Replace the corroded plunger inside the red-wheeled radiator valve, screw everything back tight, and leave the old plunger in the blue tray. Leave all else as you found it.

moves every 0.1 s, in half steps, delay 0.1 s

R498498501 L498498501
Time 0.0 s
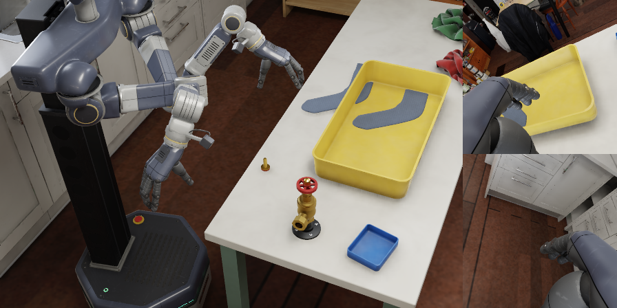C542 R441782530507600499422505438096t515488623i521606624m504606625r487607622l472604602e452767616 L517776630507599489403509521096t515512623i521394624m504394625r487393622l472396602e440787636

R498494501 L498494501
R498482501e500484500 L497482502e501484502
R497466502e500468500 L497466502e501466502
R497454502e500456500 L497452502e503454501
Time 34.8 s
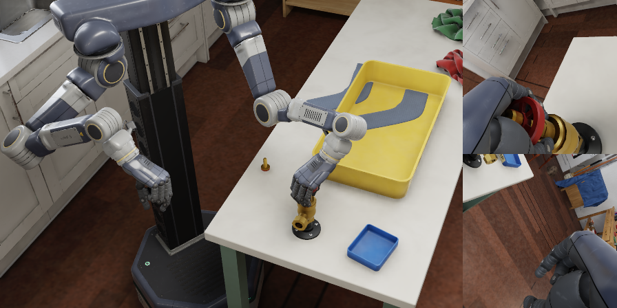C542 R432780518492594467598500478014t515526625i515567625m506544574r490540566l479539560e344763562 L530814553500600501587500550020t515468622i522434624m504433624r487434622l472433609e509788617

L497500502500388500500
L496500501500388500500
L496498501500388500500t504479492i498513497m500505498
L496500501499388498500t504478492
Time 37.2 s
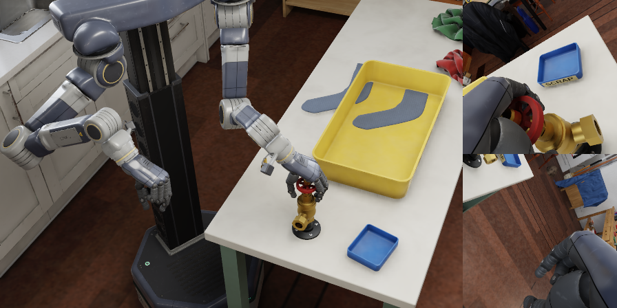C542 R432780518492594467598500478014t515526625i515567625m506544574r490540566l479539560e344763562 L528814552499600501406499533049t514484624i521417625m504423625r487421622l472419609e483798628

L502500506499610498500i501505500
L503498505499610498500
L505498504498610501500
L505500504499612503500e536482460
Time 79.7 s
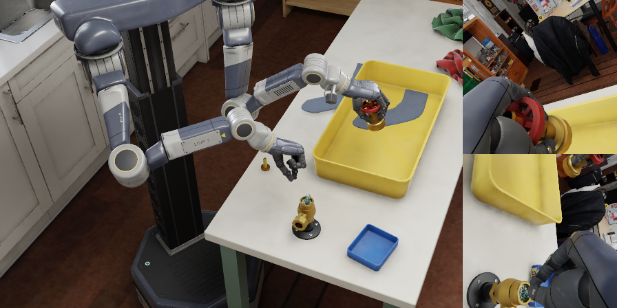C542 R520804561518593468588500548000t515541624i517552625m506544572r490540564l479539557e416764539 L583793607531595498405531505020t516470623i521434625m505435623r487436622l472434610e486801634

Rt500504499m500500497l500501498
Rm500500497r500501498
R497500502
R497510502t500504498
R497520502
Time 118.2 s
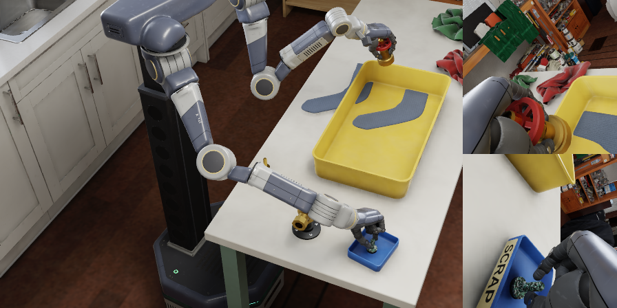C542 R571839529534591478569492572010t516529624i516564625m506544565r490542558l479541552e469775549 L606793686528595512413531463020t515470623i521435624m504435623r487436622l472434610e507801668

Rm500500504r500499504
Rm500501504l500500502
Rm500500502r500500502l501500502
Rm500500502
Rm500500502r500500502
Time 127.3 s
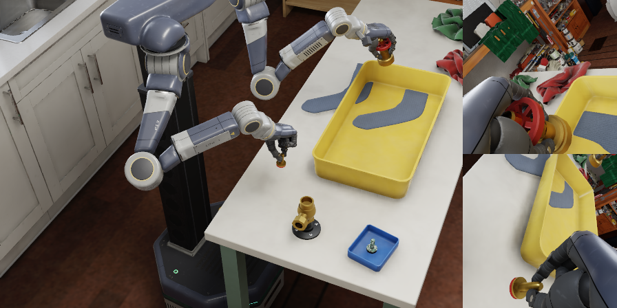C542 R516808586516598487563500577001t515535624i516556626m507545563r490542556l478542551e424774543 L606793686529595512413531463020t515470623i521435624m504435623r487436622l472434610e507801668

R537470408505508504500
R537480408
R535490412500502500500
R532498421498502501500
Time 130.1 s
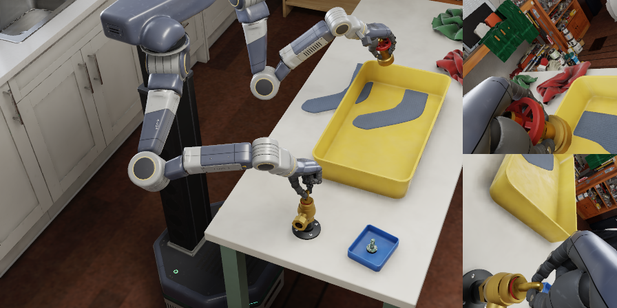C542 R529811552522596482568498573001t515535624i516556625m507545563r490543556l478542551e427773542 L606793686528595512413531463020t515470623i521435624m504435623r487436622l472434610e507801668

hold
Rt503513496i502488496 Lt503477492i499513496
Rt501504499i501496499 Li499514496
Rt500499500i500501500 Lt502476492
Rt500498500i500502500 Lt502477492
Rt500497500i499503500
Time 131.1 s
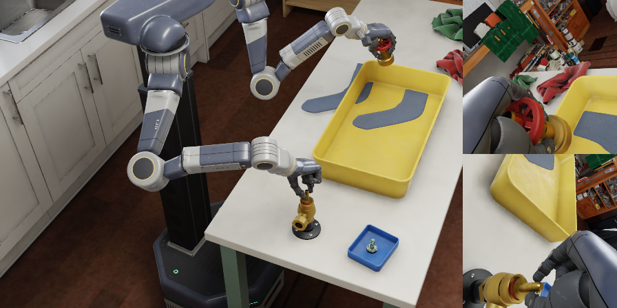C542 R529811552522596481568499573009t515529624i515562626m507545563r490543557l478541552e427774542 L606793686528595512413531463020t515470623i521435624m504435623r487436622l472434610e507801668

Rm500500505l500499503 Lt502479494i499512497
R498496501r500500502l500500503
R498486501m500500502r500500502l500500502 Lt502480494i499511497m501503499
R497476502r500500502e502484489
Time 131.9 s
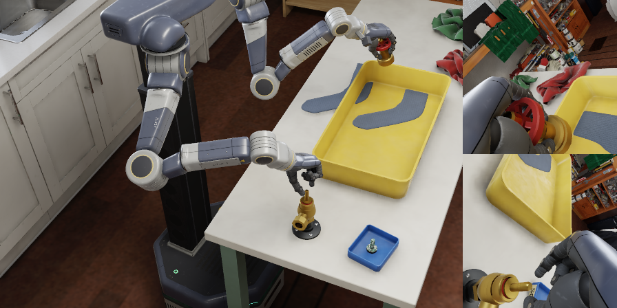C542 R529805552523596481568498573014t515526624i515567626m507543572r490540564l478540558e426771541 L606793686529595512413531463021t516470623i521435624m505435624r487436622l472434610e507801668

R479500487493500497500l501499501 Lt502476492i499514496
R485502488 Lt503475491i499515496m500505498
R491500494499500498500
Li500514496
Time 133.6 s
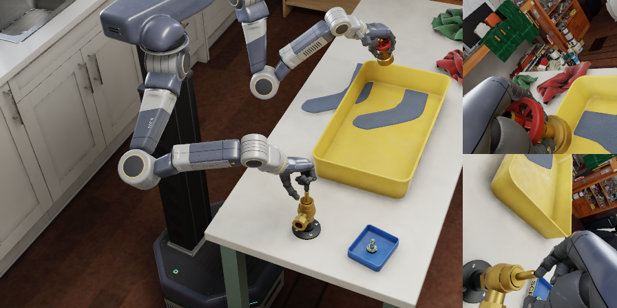C542 R525808550526594477568499573014t515526624i515567625m507543574r490540566l479539560e421773544 L606793687529595512413531463020t515470623i520435624m504435624r487436622l472434610e507801668

R498524497
R497524495
R495524496
R496526498
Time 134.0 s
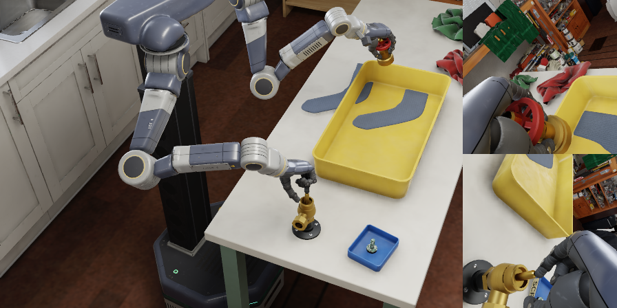C542 R525810550527594478568498573014t515526624i515567625m507543574r490540566l479539560e421774545 L606793687529595512413531463020t515470623i520435624m504435624r487436622l472434610e507801668

R496526498
hold
R494520499i500503501
R496512498e505490489
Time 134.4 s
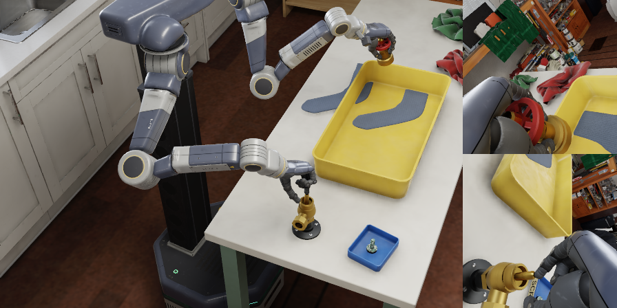C542 R525810549528593478568497573013t515526624i515565625m507543574r490540566l479539560e421775545 L606793687529595512413531463020t515470623i520435624m504435624r487436622l472434610e507801668

R497500499i501503501
R499488498i501503501
R500478500
R498472504i499500500
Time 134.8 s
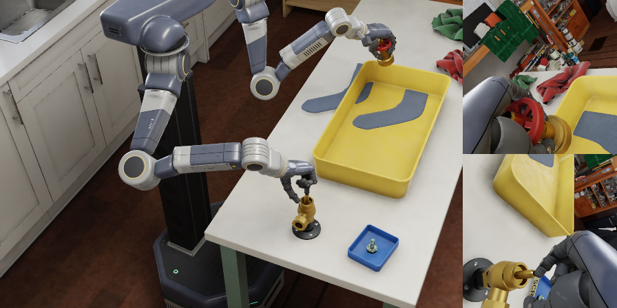C542 R525809549525594477568499573015t515526624i516568626m507543574r490540566l479539560e421773543 L606793686528595512413531463020t515470623i520435624m504435624r487436622l472434610e507801667

R498480504i499499500
hold
hold
hold
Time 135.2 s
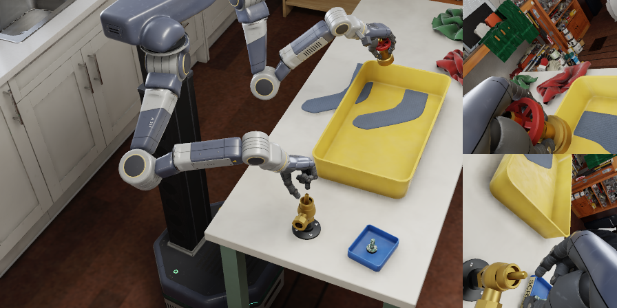C542 R525805549525594477568500573015t515526624i515568626m507543574r490540566l479539560e422771542 L606793687529595512413531463020t515470623i520435624m504435624r487436622l472434610e507801668

B500499496
B498496486
B496491471
B494486456
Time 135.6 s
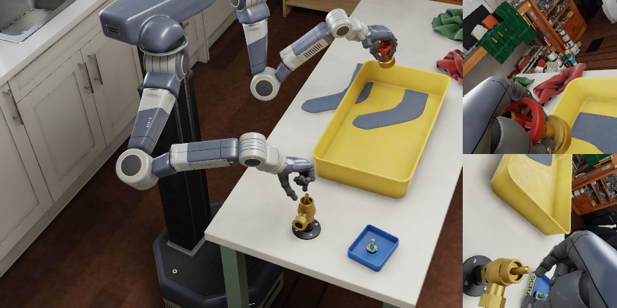C542 R522805546524594476570500571015t515526624i515568626m507543574r490540566l479539560e419771542 L606793682529595511411530465020t515470623i520435624m504435624r487436622l472434610e507801666

R491500497 B493482444
B491480436
B491479431
B490479430
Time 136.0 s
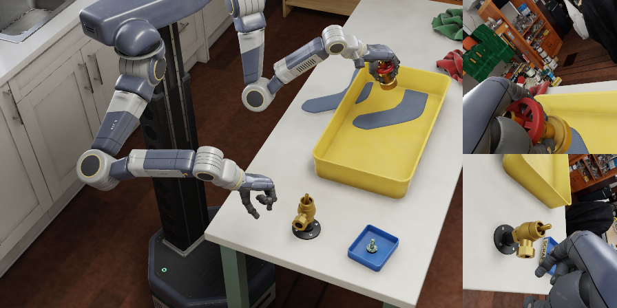C542 R493805531520594472581500558015t515526624i515568626m507543574r490540566l479539560e395771544 L600793649530595506407531481020t515470623i520435624m504435624r487436622l472434610e501801653

B491480432
B492482439
Lt501478493i500513497m500504498 B493484448
B494487460
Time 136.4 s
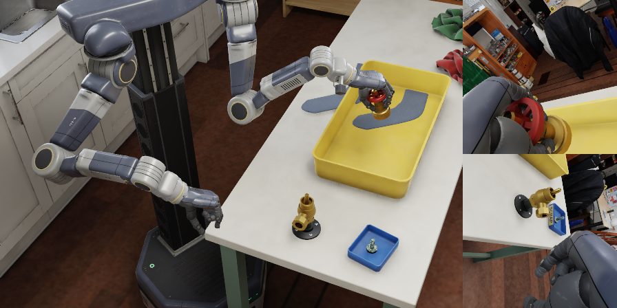C542 R460805520514594469591500541015t515526624i515568626m507543574r490540566l479539560e365771553 L587793615531595500405531500020t515470623i520435624m504435624r487436622l472434610e491801638

B497492474
hold
Lt501479494i500512497
hold
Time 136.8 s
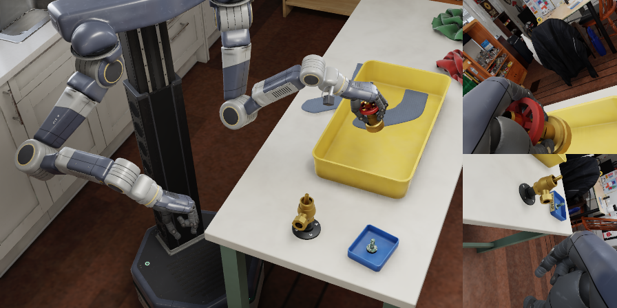C542 R448805518512594468594499535015t515526624i515568626m507543574r490540566l479539560e353771559 L582793604531595498405531506020t515470623i521435624m504435623r487436622l472434610e485801632

Lt502480494
hold
hold
hold
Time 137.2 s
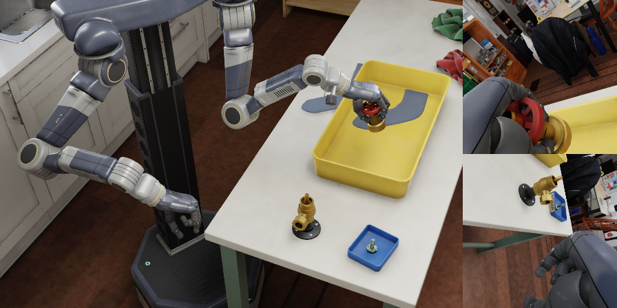C542 R449805518512594468594500535015t515526624i515568626m507543574r490540566l479539560e353771558 L583793605531595498405531506020t514470623i522435624m504435623r487436622l472434610e486801632

hold
hold
hold
L487496492499496503500
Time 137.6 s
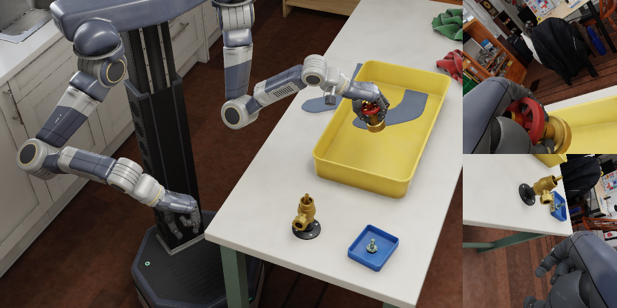C542 R449805518512594468594500535015t515526624i515568626m507543574r490540566l479539560e353771558 L582793605531595498405531506020t514470623i522435624m504435623r487436622l472434610e486801632

L474494479499492503500
L460492462499486506500
L447492446499480510500
L432490430499476513500
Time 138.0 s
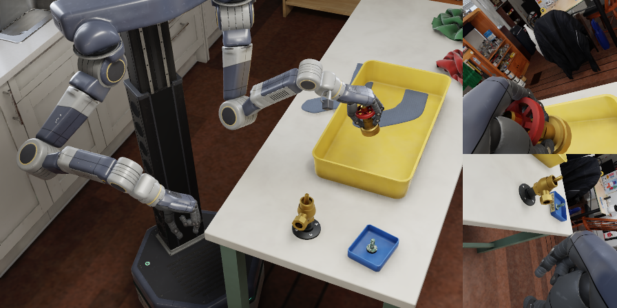C542 R449805518512594468594500535015t515526624i515568626m507543574r490540566l479539560e353771558 L576792599527596499404527498020t514470623i522435624m504435623r487436622l472434610e484800630

L422490422499472513500
L417490418499468513500
L415490415498468516500t503480494m501504498
L415494415496470515500
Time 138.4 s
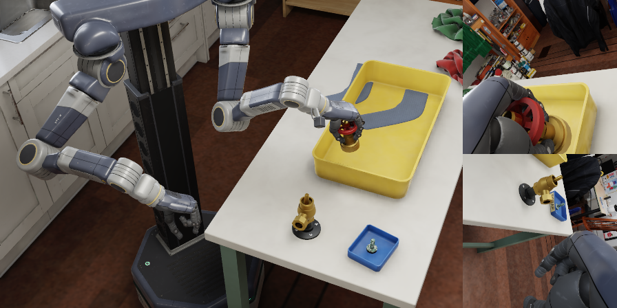C542 R449805518512594468594500535015t515526624i515568626m507543574r490540566l479539560e353771558 L559791581518598503405518476020t514470623i522435624m504435623r487436622l472434610e479793619

L416498417496470515500e470444441
L420500419494468513500e456430438
L423500424493468514500t503479493i498513496e445416438
L431502433493474512500e450416449
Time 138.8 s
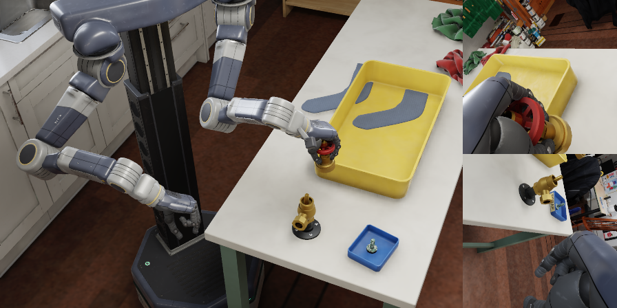C542 R449805518512594468594500535015t515526624i515568626m507543574r490540566l479539560e353771558 L540792562507600503412507454020t515470623i522435625m504435623r487436622l472434610e471781606

L443506447494480509500e468434463
L465520468497488507500t503477492m500505498
L484532487498494504500t503476492i500514496
L498530497
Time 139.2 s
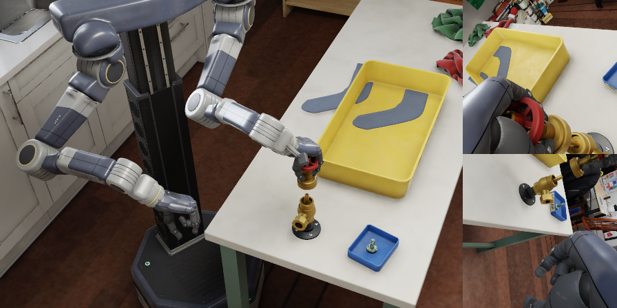C542 R448806518512594468594500535015t515526624i515568626m507543574r490540566l479539560e353771558 L529795552501600501418501443020t515470623i520435624m504435623r487436622l472434610e463768598

L501522502t503477492
L501510504
Lt503478492i499513496
hold
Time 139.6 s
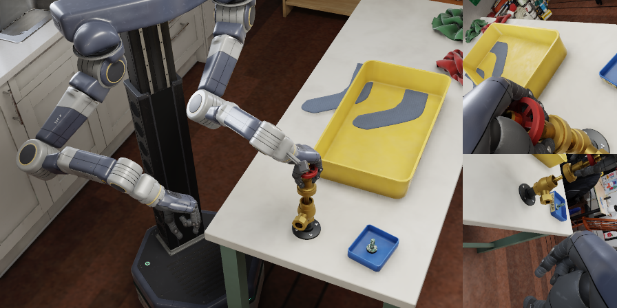C542 R449805518512594468594500535015t515526624i515568626m507543574r490540566l479539560e353771558 L529800551500600500418500442020t515470623i522435624m504435623r487436622l472434610e464770599

Lt503479493m500504498
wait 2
L503496505
L505496504
L503496505
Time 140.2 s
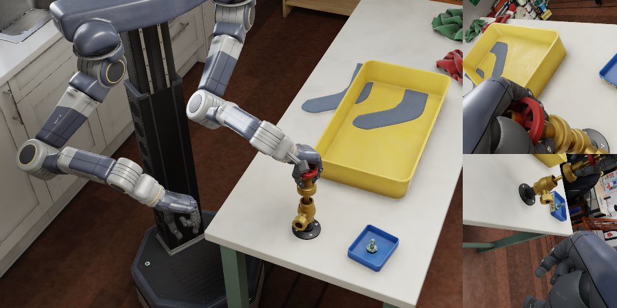C542 R449805518512594468594500535015t515526624i515568626m507543574r490540566l479539560e353771558 L529800551500600500418500442020t516470623i521435624m504435623r487436622l472434610e464770599

hold
hold
L499508503
L499522503
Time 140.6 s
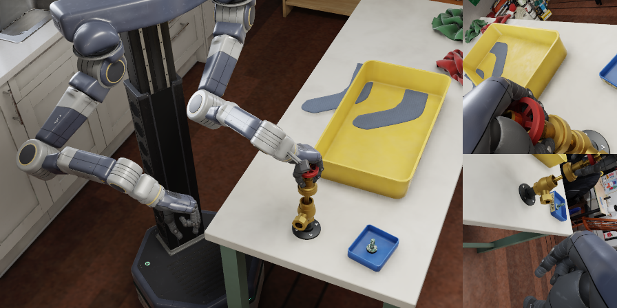C542 R449805518512594468594500535015t515526624i515568626m507543574r490540566l479539560e353771558 L529800552500600500418500442020t516470623i521435624m504435623r487436622l472434610e464770599

L501530504
L501530504
L499530503
L499530503
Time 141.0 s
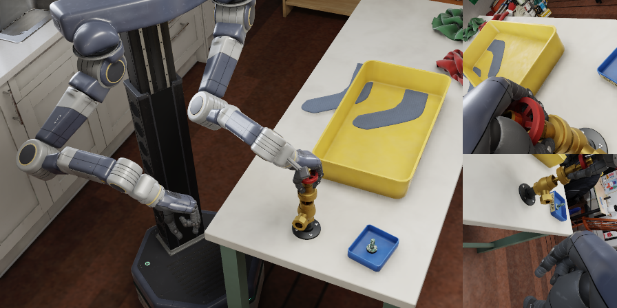C542 R449805518512594468594500535015t515526624i515568626m507543574r490540566l479539560e353771558 L529806552500600500418500442020t516470623i521435624m504435623r487436622l472434610e464773601

L501524504
L501518504
L499508503
hold
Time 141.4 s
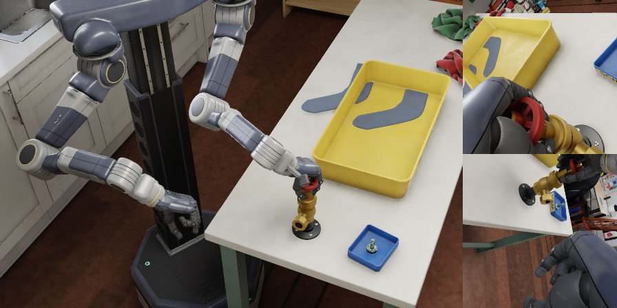C542 R449805518512594468594500535015t515526624i515568626m507543574r490540566l479539560e353771558 L529812552500600500418500442020t516470623i521435624m504435623r487436622l472434610e465775602

L501496504t502478492i499514496
hold
L501496504500504500500
L501496504500526500500e487510513
L501494504500552500500
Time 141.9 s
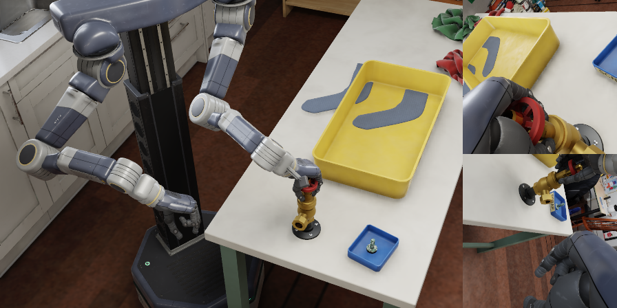C542 R449805518512594468594500535015t515526624i515568626m507543574r490540566l479539560e353771558 L529813552500600500418500443020t516470623i521435624m504435623r487436622l472434610e465775602

L501496504498580501500t501477492i499515496m501505499
L501496504498602501500
L500496507500612500500
L500496507500614500500
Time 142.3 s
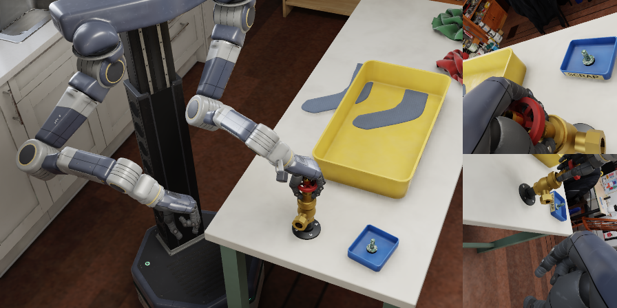C542 R448805518512594468594500535015t515526624i515568626m507543574r490540566l479539560e353771558 L529813552499600500400499496020t516470623i522434624m504435623r487436622l472434610e461785614

L502496506498614501500t500479493i498513496m500504498e525540548
L503496508498612501500
L503496508498612501500t500480494
L503496508498614501500
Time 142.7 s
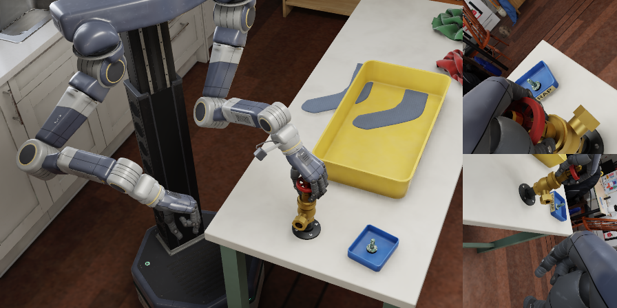C542 R449805518512594468594500535015t515526624i515568626m507543574r490540566l479539560e353771558 L529813552500600501431499572020t516470623i521434624m504435623r487436622l472434610e466795625

L504496507498614501500t500479493i500515496e559490458
L504496507499614503500e565476442
L506496506499614503500e576468437
L506496506499614503500t500478492i499517495m501505498e583460440
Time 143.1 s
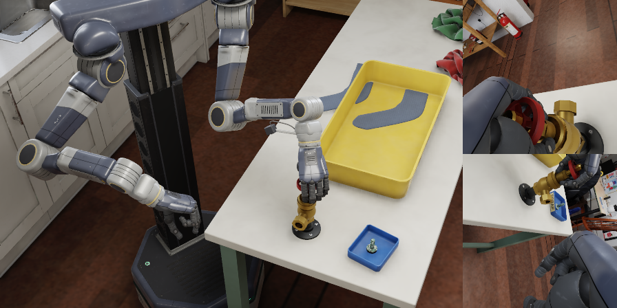C542 R449805518512594468594500535015t515526624i515568626m507543574r490540566l479539560e353771558 L529813553501600501509499600020t516469623i521434624m504434623r487436622l472434610e479794619

L505494504499612503500e586454445
L507494503499608503500
L507494503501582502500
L507492503500554500500e565484500
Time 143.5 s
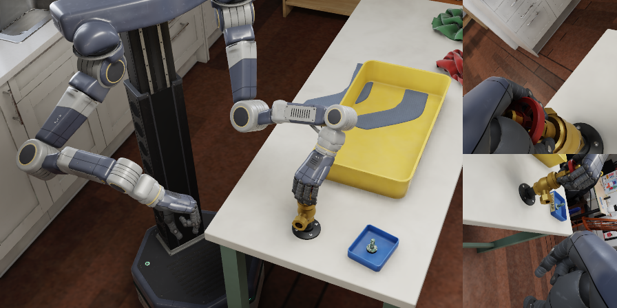C542 R449805518512594468594500535015t515526624i515568626m507543574r490540566l479539560e353771558 L529813553500600500580500560020t516469623i521434624m505434623r487436622l472434610e496785608

L504492502498540501500t500477492i499515496m500506498e579498525
L505496504501536502500t500484495i499512497m500504499e581494528
L505496504501534502500t500495499i500504500m500501500e572482517
L505496504501528502500t500501500i500499500m500499500r500499500l500499500e554480510
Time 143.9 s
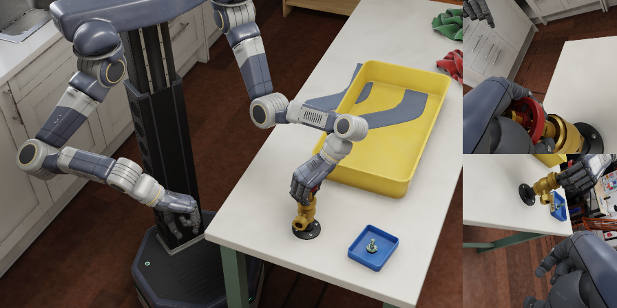C542 R449805518512594468594500535015t515526624i515568626m507543574r490540566l479539560e353771558 L530813552501600500596499528020t516469623i521434624m504434623r487436622l472434610e510784612

L505496504501502502500t500502500i500498500m500498500r500497500l500497500
L504496507501474502500t500503500i500497500m500496500r500496500l500496500
L502496506501448502500t500505500i500497500m500495500r500494500l500494500
L502498506501428502500t499513501i500491500m500490501r500488500l500487500
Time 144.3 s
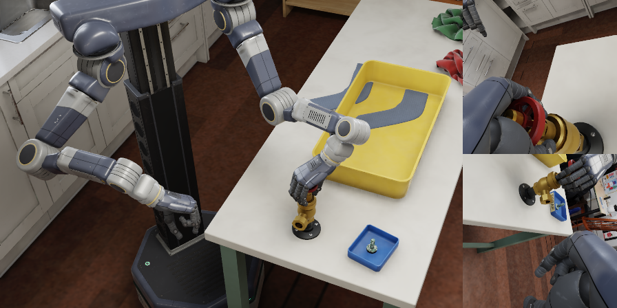C542 R449806518512594468594500535015t515526624i515568626m507543574r490540566l479539560e353771558 L530813552501600499597500525026t516472623i521430625m504432624r487433622l472432610e515784615

L501500504501408502500i499490500m500493501r500489500
L498500504501394502500t499508501i499490500m500495501l501492499
L496500505500388500500i499495501m500498501
L496498505500388500500i500502500
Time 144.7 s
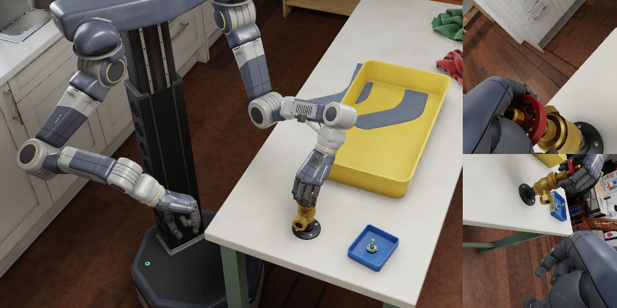C542 R449805518512594468594500535015t515526624i515568626m507543574r490540566l479539560e353771558 L530813553500600501561499579048t515484624i521419625m504423625r487422622l472420610e505794624

L497498502500388500500
L497498499500388500500
L497500499498388501500i500502500
L497500499498388501500
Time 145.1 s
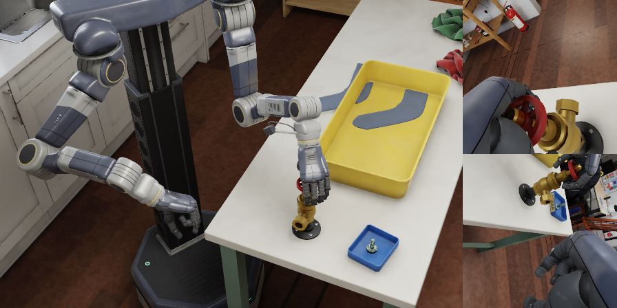C542 R449805518512594468594500535015t515526624i515568626m507543574r490540566l479539560e353771558 L529813553500600501481499598048t515485624i521421625m504422625r487421622l473419609e493801635

L499498498500386500500
L499498498502386499500
L499500498502386499500
L499500498500386500500t500496500i500503500m500503500r500504500l500504500
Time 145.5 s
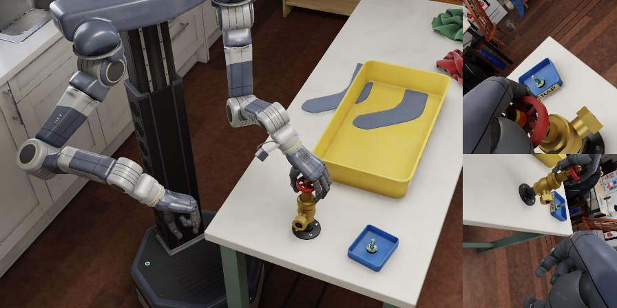C542 R449805518512594468594500535015t515526624i515568626m507543574r490540566l479539560e353771558 L529813553499600500414500550048t515485624i521422625m504422625r487421622l473419609e488800632

L501500497501386502500t501489499i500505500
L502498499503392501500t500496500i500503500m500504500r500504500l500505500
L501498502503412501500t500491500i500510500m500511500r500507500l500506500
L499498503500434500500t500494499i500504500m500503500l500506500
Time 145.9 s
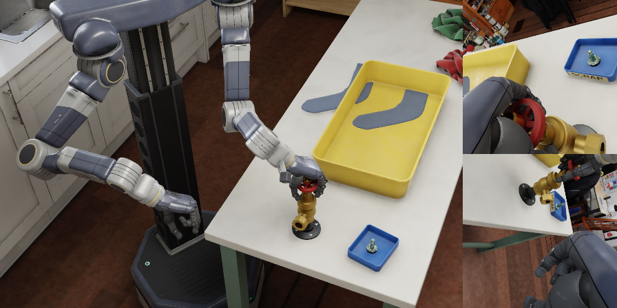C542 R449805518512594468594500535015t515526624i515568626m507543574r490540566l479539560e353771558 L529813551500600500405500469037t515478624i521426625m504425625r487425622l473423609e485791614

L501498504500464500500t502477494i500512498m500506498r500506500l500505500
Lt504465486i500517495m500507497l500503500
Lt504466485i499519494m500509497
Lt504466484i499519493m500509497r500502500l500503500
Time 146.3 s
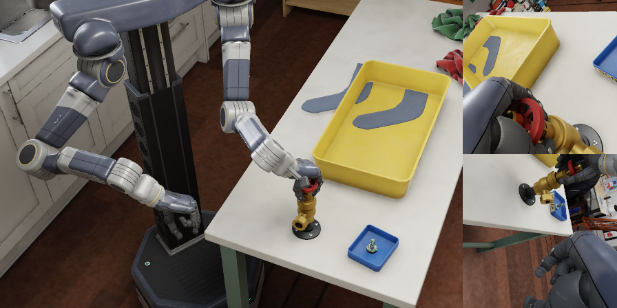C542 R449805518512594468594500535015t515526624i515568626m507543574r490540566l479539560e353771558 L529813551500600500419500442021t516469623i521433624m504433624r487432622l473429609e484785607

L502498506500506500500t503467485i499520494r500503500l500504500
L502498506500528500500
L502498506500556500500t503468485i499518494
L502498506498586501500t502471488i499515496m501507498
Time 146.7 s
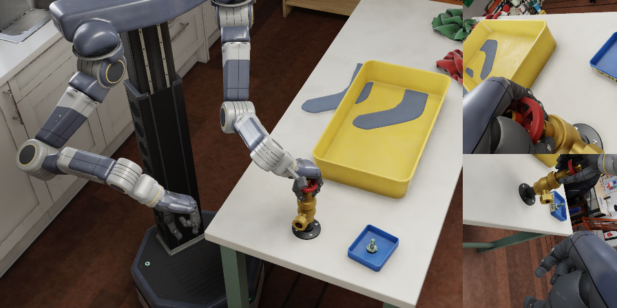C542 R449805518512594468594500535015t515526624i515568626m507543574r490540566l479539560e353771558 L529813551500600500414500449019t516468622i521434624m504434624r487434622l472433609e484787609

L503498508498606501500t501474490i499514496m501506498
L501498509499614498500t501477491i499513496
L503498508499616498500t500479492i499512497m500505498
L503498508500616500500t500480493i499511497
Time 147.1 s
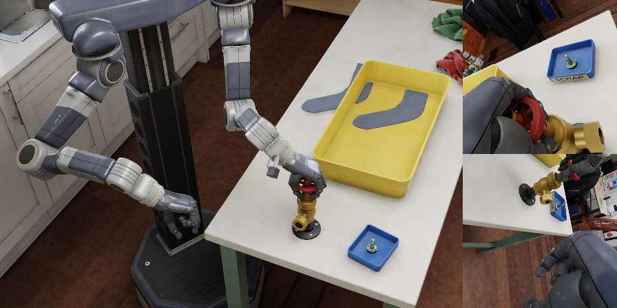C542 R448805518512594468594500535015t515526624i515568626m507543574r490540566l479539560e353771558 L528813552500600500402500518020t516468623i521434624m504433624r487435622l472433609e486798625

L504498509498616501500t500481494
L506498508498614501500t500479493i500513497
L506498508497614499500t500478492i500514496m501506498
L507498507497616499500t500476491i499515496
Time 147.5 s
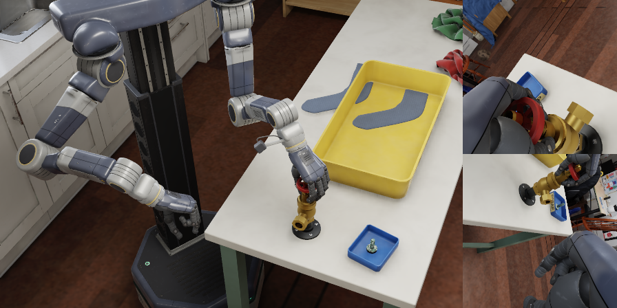C542 R449805518512594468594500535015t515526624i515568626m507543574r490540566l479539560e353771558 L528813552499600501449498586020t517469623i521433624m504433624r487435622l472433609e491802636

L506498506498616501500t500475490i499516495m501507498
L508498504498614501500t500474490e551470447
L508498504498614501500
L507498503498616501500
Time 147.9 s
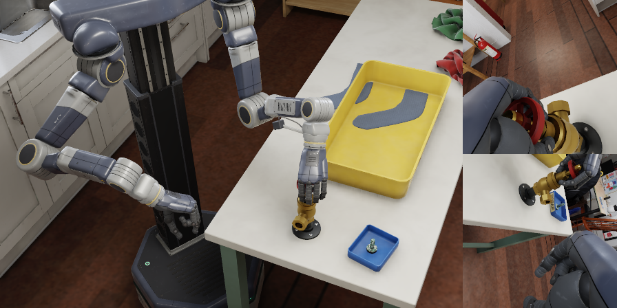C542 R449805518512594468594500535015t515526624i515568626m507543574r490540566l479539560e353771558 L529813553500600501531499595020t517468622i522433624m504433624r487435622l472433609e500798629

L507498503498612501500
L507498503498596501500
L506498501498578501500t500483494i499511497m500506498
L506496501498558501500t500495499i500503500m500502500
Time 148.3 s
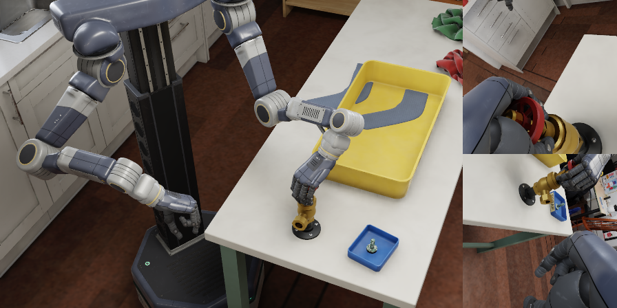C542 R449805518512594468594500535015t515526624i515568626m507543574r490540566l479539560e353771558 L530813553500600501589499545020t516468622i522433624m504433624r487435622l472433609e513787618

L504496502498536501500t500501500i500499500m500499500r500499500l500499500
L504498502498506501500t500502500i500498500m500498500r500497500l500497500
L502498503500476500500t500503500i500498500m500497500r500496500l500496500
L502498503500450500500t500505500i500497500m500496500r500494500l500494500
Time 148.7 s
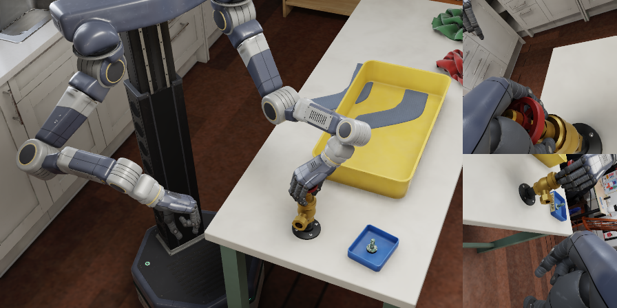C542 R449805518512594468594500535015t515526624i515568626m507543574r490540566l479539560e353771558 L530813553500600501598500520024t516470623i522431624m504431624r487434622l472432609e517783614

L501498504497430499500t499514501i499490501m500490500r500488500l500489500
L499500503497410499500i499488501m500493501r500490500
L498500504500396500500t499509501i498489500l500493500
L496498505501390502500i498493500
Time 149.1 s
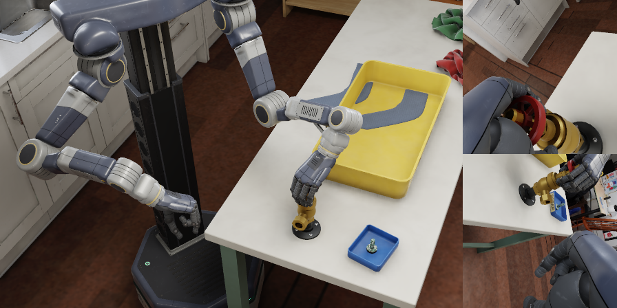C542 R449805518512594468594500535015t515526624i515568626m507543574r490540566l479539560e353771558 L530813553501600500576499565045t515481624i522421625m504423625r487423622l472422609e509792622

L495498503498388501500i499500500
L496500501500386500500i500506501
L496500501500388500500e447520535
L497498499500388500500
